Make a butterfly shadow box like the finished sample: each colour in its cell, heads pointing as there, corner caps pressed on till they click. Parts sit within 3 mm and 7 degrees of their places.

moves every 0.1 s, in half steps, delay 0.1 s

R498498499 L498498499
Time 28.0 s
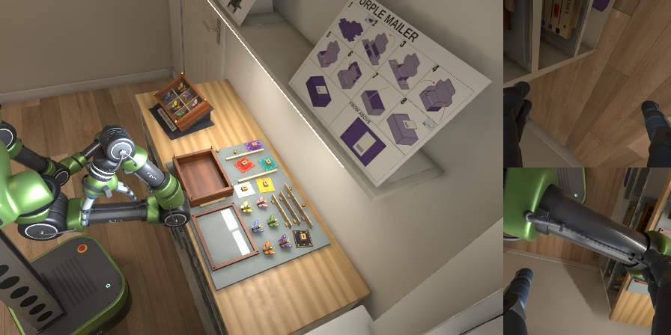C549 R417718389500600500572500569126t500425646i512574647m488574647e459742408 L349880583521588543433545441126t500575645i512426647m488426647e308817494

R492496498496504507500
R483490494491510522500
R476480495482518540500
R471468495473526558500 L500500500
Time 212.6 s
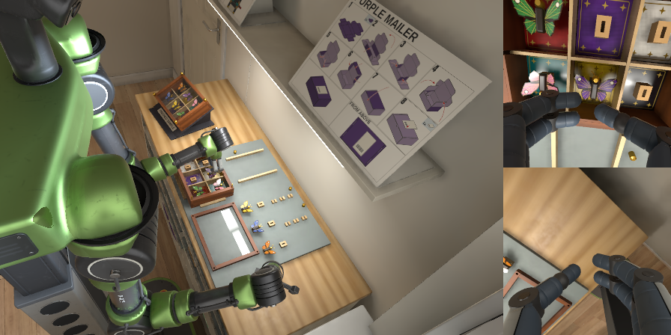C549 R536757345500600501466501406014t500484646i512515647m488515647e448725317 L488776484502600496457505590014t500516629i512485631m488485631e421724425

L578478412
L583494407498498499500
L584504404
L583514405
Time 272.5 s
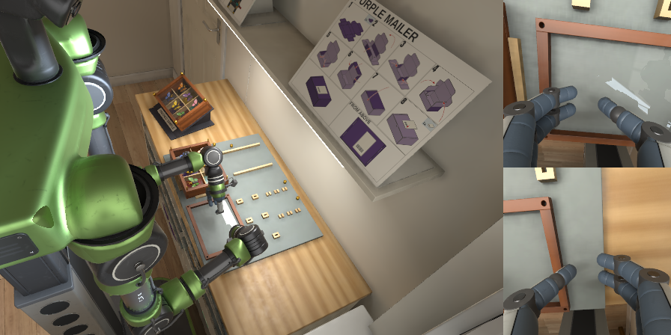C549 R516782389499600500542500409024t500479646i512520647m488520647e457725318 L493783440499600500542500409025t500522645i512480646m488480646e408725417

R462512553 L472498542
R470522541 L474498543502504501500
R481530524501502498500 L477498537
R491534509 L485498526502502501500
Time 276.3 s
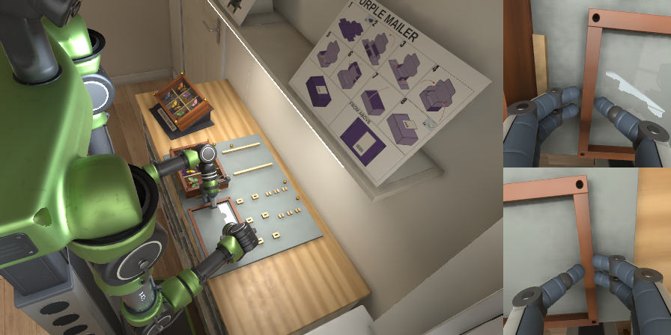C549 R511790396500600500541500409008t500489644i512514646m488514646e457725318 L487790449500600500541500409018t500518645i512483646m488483646e409725417

Lt500496500i500504500m500504500
Lt500496500m500504500
Lt500501500i500504500m500501500
Lt500496499i500502499m500503499
Lt500488495i500508497m500509496
Lt500481491i500513494m500514494
Lt500480490i500514494m500515494
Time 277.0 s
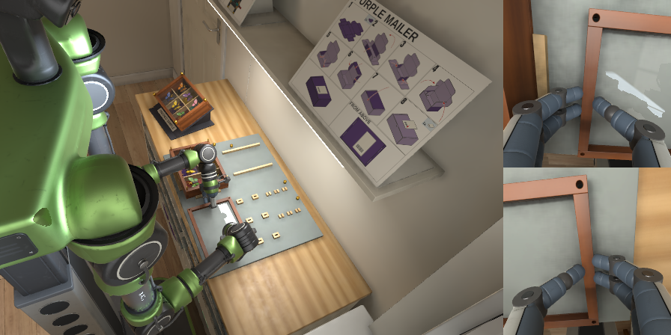C549 R511790396500600500541500409008t500489644i512514646m488514646e457725318 L487790449500600499541500409009t500514645i512487646m488487646e409725417

R498498499 Li500515494m500515494
R498494499 L498494499
R499488497 L498486499
R505472491 L505470491
R512456481 L512454481
R524436465 L523436467
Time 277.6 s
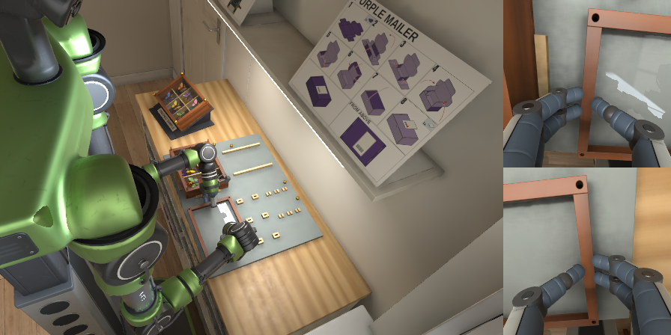C549 R511789396500600500541500409008t500489644i512514646m488514646e457725318 L487789449500600500541500409008t500513644i512488646m488488646e408725417

R533422452 L533424452
R540414442 L540416442
R542418438 L541418440
R538432447498498499500 L536432446
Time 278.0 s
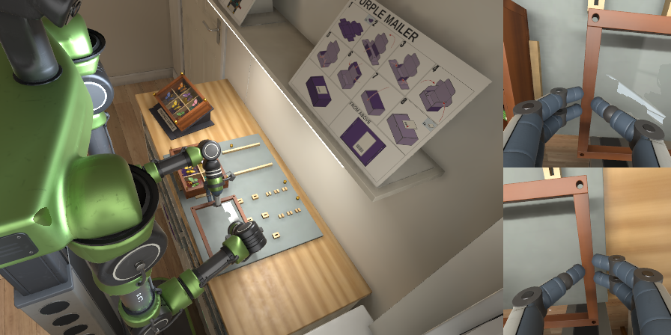C549 R516777389500600500541500409008t500489644i512514646m488514646e456725317 L492777442500600500541500409008t500513644i512488646m488488646e409725417

R530450459 L527450460
R517470475 L516470477
hold
hold
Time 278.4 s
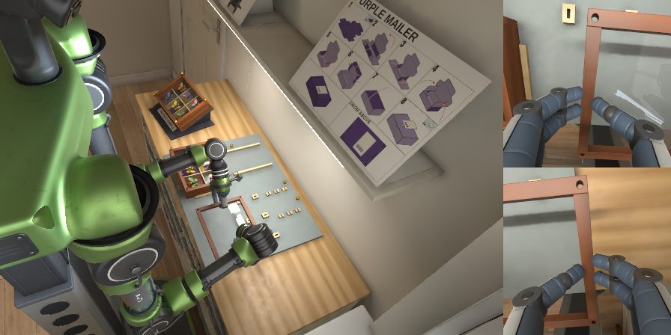C549 R521768381501600500541500409008t500489645i512514646m488514646e457725318 L497768435500600500541500409008t500513644i512488646m488488646e411725419

hold
hold
B500502500
L498500499501498498500 B500509500
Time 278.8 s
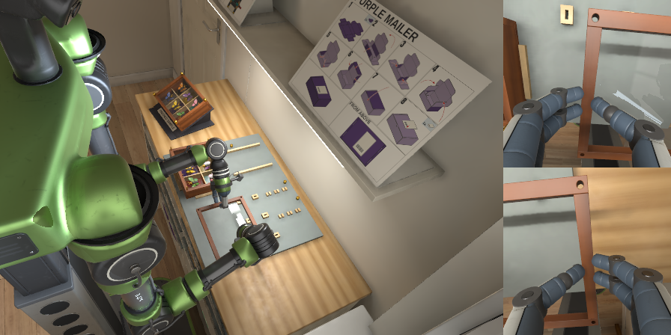C549 R522767381501600500541499409008t500489645i512514646m488514646e457725318 L498767434500600500541500409008t500513644i512488646m488488646e411725419

B500520500
B500531500
L494500508498500499500 B500540500
B500549500
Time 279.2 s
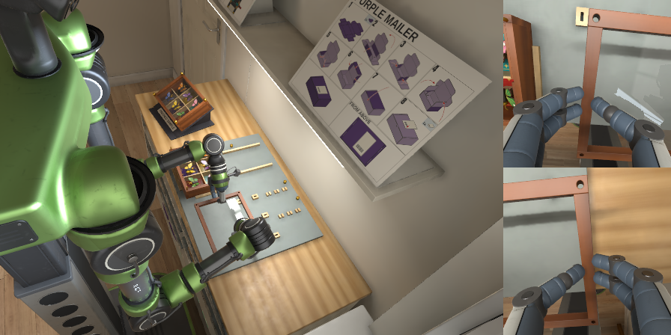C549 R518767388500600500541500409008t500489645i512514646m488514646e454725325 L494767442500600500541500409008t500513644i512488646m488488646e408725425

B500556500
B500561500
B500565500
B500567500
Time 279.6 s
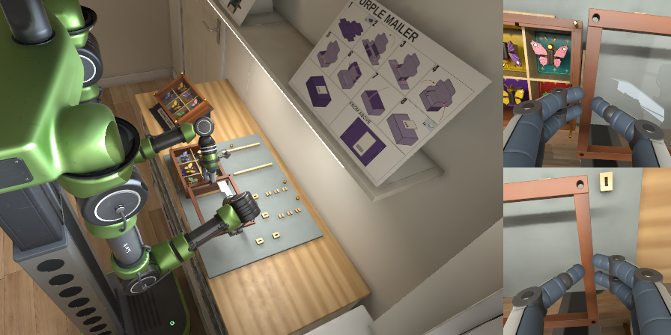C549 R508767411501600500541499409008t500489645i512514646m488514646e445725345 L484767464500600500541499409008t500513644i512488646m488488646e398725446

B500568500
B500567500
B500564500
L498498499t500482492i500515493m500516493 B500559500
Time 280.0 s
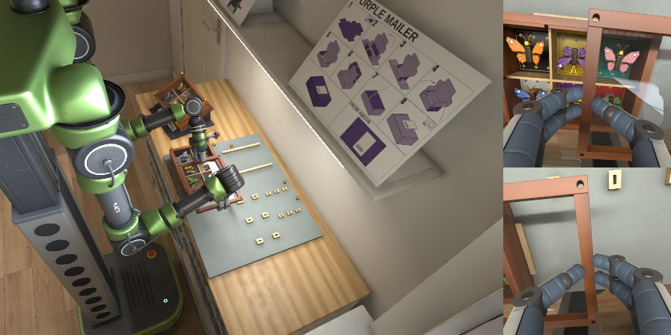C549 R495767437501600499541499409008t500489645i512514646m488514646e433725371 L471767490501600499541499409008t500513644i512488646m488488646e386725471

B500553501
B500546500
B500538500
B500528500
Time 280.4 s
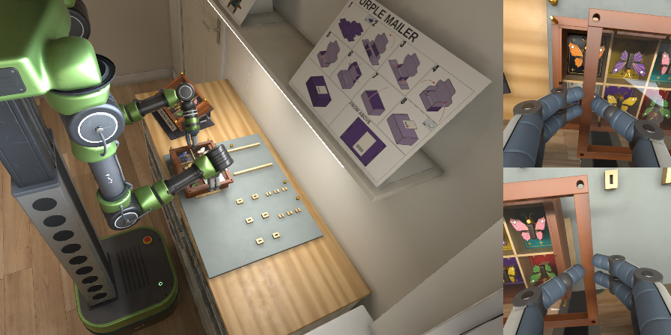C549 R486767457501600499541499409008t500489645i512514646m488514646e423725392 L462767510501600499541499409008t500513644i512488646m488488646e376725492

B500518500
hold
hold
hold
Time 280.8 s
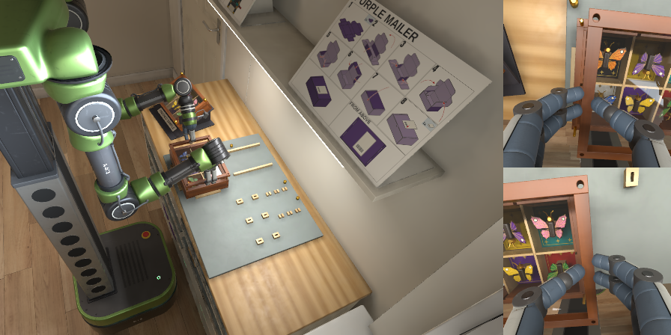C549 R483767463501600499541499409008t500489645i512514646m488514646e419725400 L459767516501600499541499409008t500513644i512488646m488488646e373725500

R498504504 L496502503 B500501500
R493506514 L493508514
R491510522 L489512521
R491510522 L491514522
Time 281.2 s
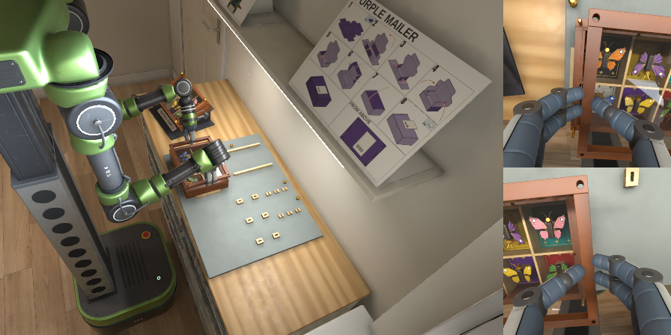C549 R483768463500600500541500409008t500489644i512514646m488514646e419725400 L459768517500600500541499409008t500513644i512488646m488488646e373725500

R495510513 L494512513
R497510505 L497510505
R497510501 L497508501
R497510501 L497508501
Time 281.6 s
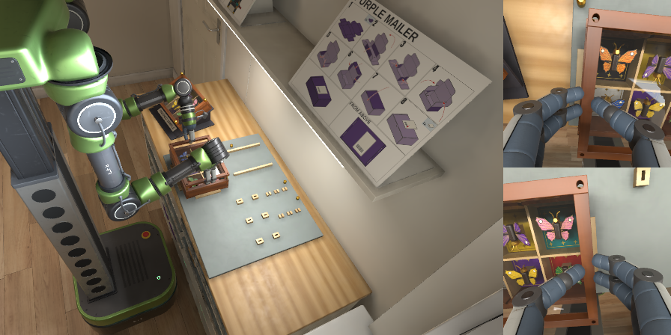C549 R482770466501600499541499409008t500489644i512514646m488514646e420725400 L458771519501600499541499409008t500513644i512488646m488488646e373725500

R497510501t500518491 L497510501
R498510499 L498510499
R498510499 L498512499
R498512499 L498512499
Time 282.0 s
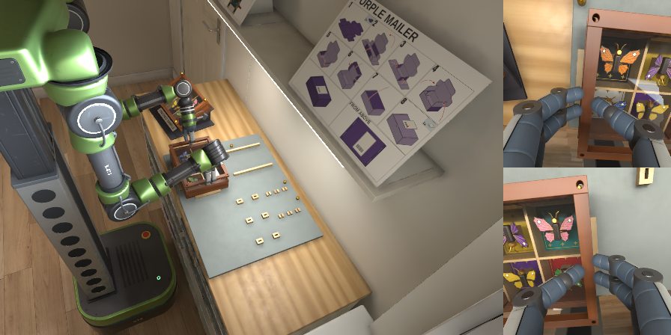C549 R482772466501600500541499409008t500489645i512514646m488514646e420725400 L458772520500600499541499409008t500513644i512488646m488488646e373725500

hold
hold
hold
hold
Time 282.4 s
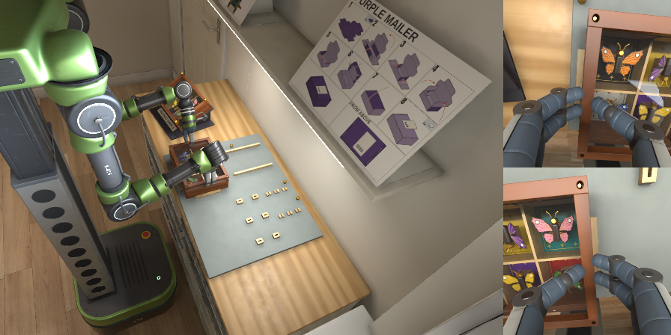C549 R482774466500600499541499409008t500489644i512514646m488514646e420725400 L458774520500600499541499409008t500513644i512488646m488488646e372725500

hold
hold
hold
R499498497
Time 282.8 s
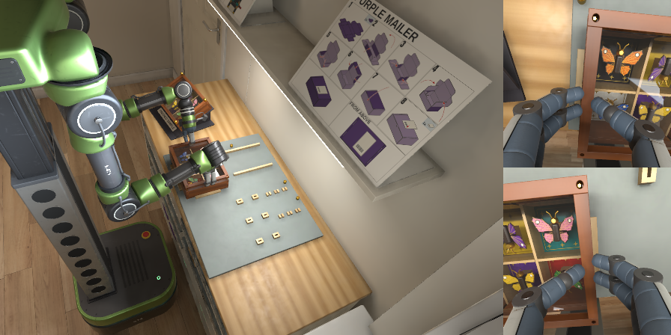C549 R482773466501600500541499409008t500489644i512514646m488514646e420725400 L458774519500600499541499409008t500513644i512488646m488488646e372725500

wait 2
R499508497 L498508499
R499516497 L498516499
R499520497 L498520499
R499518497 L498518499
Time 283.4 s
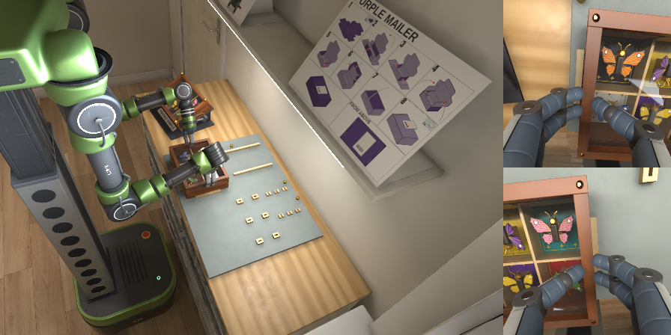C549 R482775466500600500541499409008t500489644i512514646m488514646e419725400 L458775519501600499541499409008t500513644i512488646m488488646e372725500

L498512499
hold
hold
hold
R502500492 L501500494
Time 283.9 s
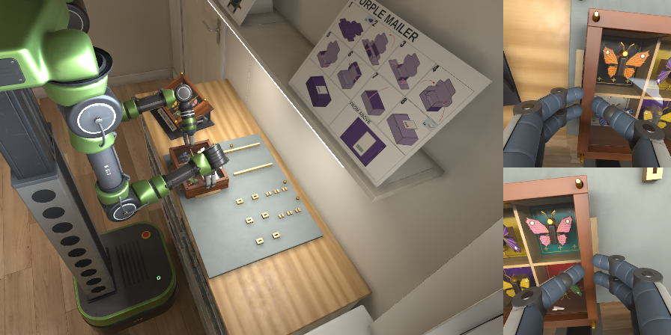C549 R482777466501600500541499409008t500489644i512514646m488514646e419725400 L458777519501600499541499409008t500513644i512488646m488488646e372725500

R505500487 L505500487
R509498478 L508500479
R513498471 L510498471
R516498463 L514498464t500484493i500517493
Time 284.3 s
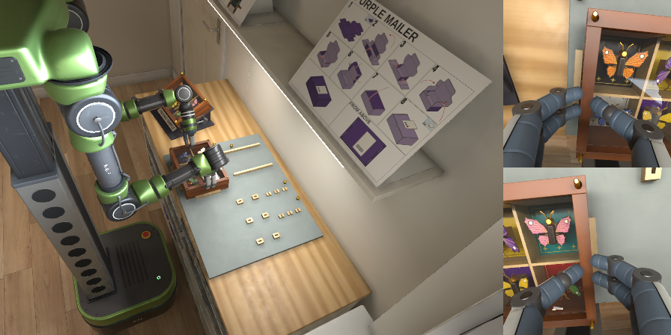C549 R483777465500600500542500409008t500487645i512512646m488512646e419725400 L459778518500600500542500409008t500512644i512487646m488487646e372725500

R518498460i500487494m500487494 L516498459
R516498459 L518500460
R514498462 L516500463
R512500468 L515500470
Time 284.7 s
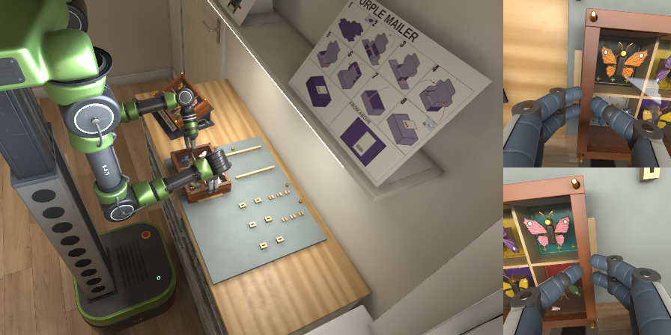C549 R486777459501600500541500409008t500486645i512512645m488512646e419725399 L461778513500600500541500409008t500512644i512486646m488487646e372725500

R508500475 L512500477
R505500482 L508500484
hold
hold
